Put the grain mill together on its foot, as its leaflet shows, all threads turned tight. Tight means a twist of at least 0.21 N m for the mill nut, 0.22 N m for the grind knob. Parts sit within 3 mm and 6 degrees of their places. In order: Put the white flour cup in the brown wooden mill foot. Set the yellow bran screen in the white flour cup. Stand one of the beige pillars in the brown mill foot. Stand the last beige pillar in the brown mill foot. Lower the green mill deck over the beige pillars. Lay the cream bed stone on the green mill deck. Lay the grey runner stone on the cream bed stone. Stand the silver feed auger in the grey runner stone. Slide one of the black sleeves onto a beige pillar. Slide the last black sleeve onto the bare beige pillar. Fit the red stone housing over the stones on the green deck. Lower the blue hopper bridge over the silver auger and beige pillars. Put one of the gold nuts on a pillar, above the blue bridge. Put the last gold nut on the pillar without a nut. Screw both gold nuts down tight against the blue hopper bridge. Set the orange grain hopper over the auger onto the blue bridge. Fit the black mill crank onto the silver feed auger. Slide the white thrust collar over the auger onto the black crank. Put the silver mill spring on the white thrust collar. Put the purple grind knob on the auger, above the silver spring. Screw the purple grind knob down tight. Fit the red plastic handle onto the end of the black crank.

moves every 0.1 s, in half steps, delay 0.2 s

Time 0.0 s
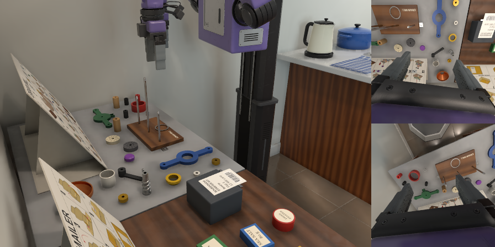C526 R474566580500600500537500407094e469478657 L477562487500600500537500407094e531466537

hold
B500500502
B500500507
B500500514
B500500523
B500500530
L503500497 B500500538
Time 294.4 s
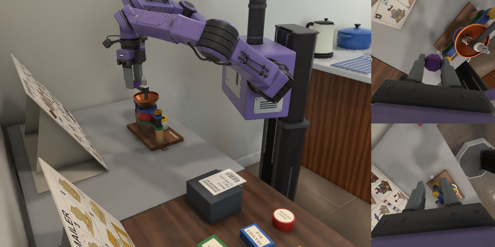C526 R447581588499600507600500508037e499542648 L456585511500600500552500585037e521537457

R475596598509518501500 L533500577500520500500
R478610586507518501503 L525500559502516499500
R481618576506518499500 L516500537
R483620571506518499500e508560534
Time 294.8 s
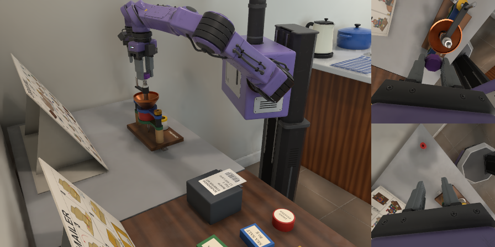C526 R442592608500599511600500498037e502550659 L463584528500600499565500576037e519534465

R484622568506518499500e506558528
R484620568506518499500e507558525
R484612564504516500500
R487600556504514500500
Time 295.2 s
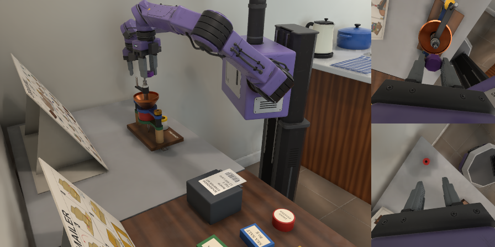C526 R439612620502599514599499487040e503560664 L465584532500600500568500574037e518534467

R491582539
R495564524503506501500
R498540510
hold
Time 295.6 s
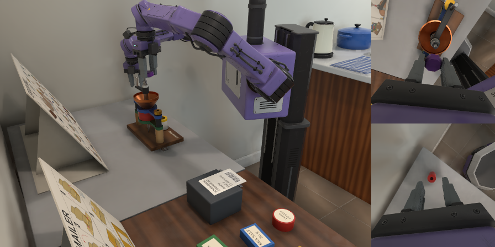C526 R436629630504599516598499479040e504567667 L465584532500600500568500574037e518534467

hold
hold
hold
R500500500 L490502511
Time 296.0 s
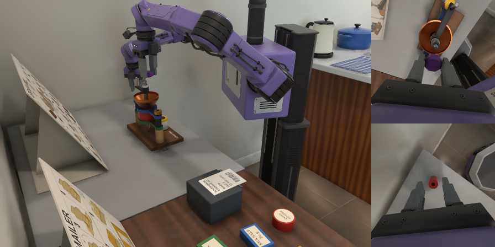C526 R436635631504599517598500478040e504568667 L465584532500600500568500574037e518534467

L479506522
L472508527
L474508526
L483504516
hold
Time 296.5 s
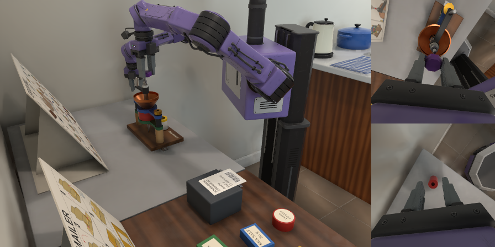C526 R436635631504599517598500478040e504568667 L463585535501600500568499574037e516535470

hold
hold
hold
hold
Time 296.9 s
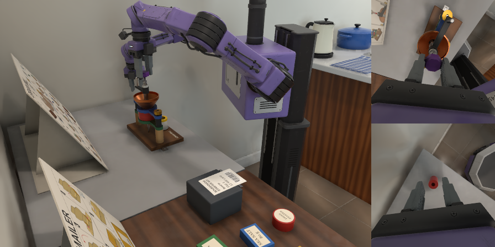C526 R436635631504599517598500478040e504568667 L461586537500600500568500574037e515535473

L500502500498500501500
L500506500
L500510500e495508498
L500512500
L500512500
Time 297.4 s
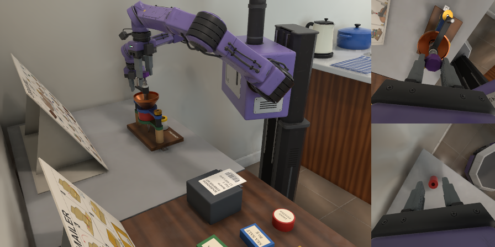C526 R436635631504599517598500478040e504568667 L461586537500600500568500574037e515535473

L500514500
L500514500
L500514500
L500510500
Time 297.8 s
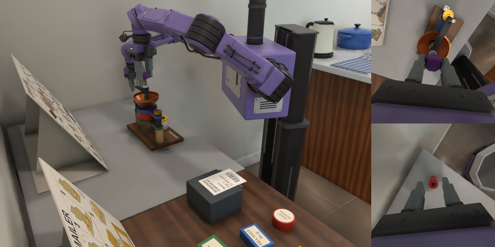C526 R436635631504599517598500478040e504568667 L461588537500600500568500574037e514537472

L500500500
hold
hold
hold
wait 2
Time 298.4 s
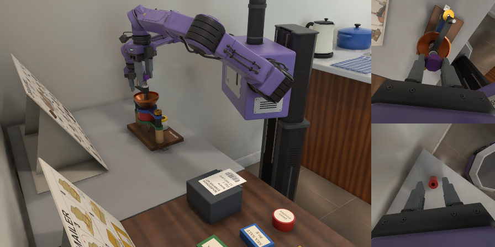C526 R436635631504599517598500478040e504568667 L461589537500600500568500574037e514537472

L500500500500500500513
hold
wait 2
L500500500500484500500
L500500500500444500500
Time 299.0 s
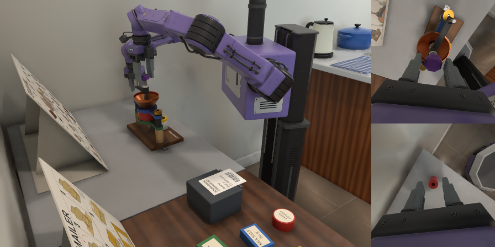C526 R436635631504599517598500478040e504568667 L460589537500600500568500574050e514537472

L500498500500402500500
L502498499502376499500
L502498499501366502500
L502500499501364502500e531458532
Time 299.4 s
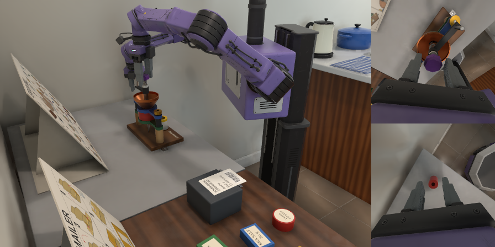C526 R436635631504599517598500478040e504568667 L460589537500600499539501592050e515534474

L500500500500364500500
L500500500502364499500
L500498500502364499500
L500498500500364500500
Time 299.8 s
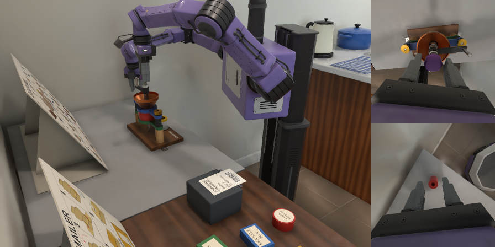C526 R436635631504599517598500478040e504568667 L461589537500600500463500593050e521527479

L500498500500364500500
L500500500500364500500
L500500500500380500460
L500500500500420500460
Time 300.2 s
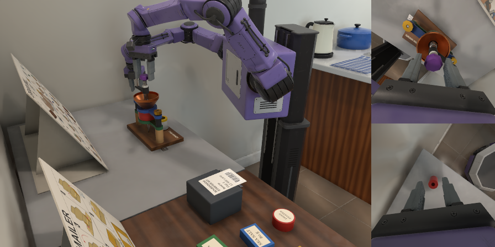C526 R436635631504599517598500478040e504568667 L461589537500600500408500540050e527521487

L499498498500460500460
L502498499500488500490
L501498497500514500490
L502500499500560500490
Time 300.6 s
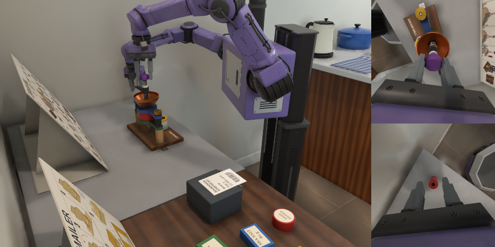C526 R436635631504599517598500478040e504568667 L460589537500600500400500496037e530518493

L502500499500606500500
L502500499500638500500
L501500497500648500500
L501500497500650500500e459538441
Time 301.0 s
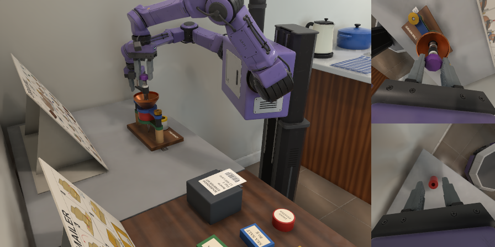C526 R436635631504599517598500478040e504568667 L460589537500600500405500532036e529519490

L499500498500650500500
L499500498500650500500
L500498500500650500500
L500498500500648500500
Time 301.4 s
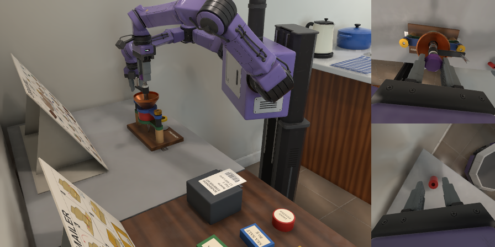C526 R436635631504599517598500478040e504568667 L461589537500600500462500593036e522525481

L500500500500648500500e463554466
L500500500500648500500
L500500500498650501500
L500500500498650501500
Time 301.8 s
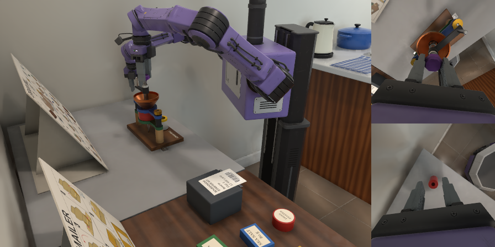C526 R436635631504599517598500478040e504568667 L461589537500600500545500589036e517533474

L500500500498632501500
L500498500500588500500
hold
hold
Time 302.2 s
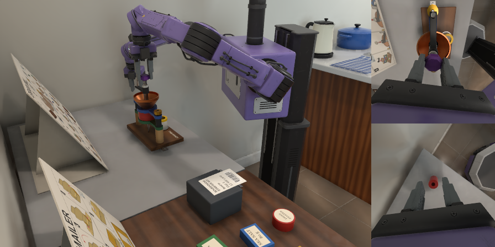C526 R436635631504599517598500478040e504568667 L461589537500600499596500528036e511541470

hold
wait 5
L501498502500500500513
hold
hold
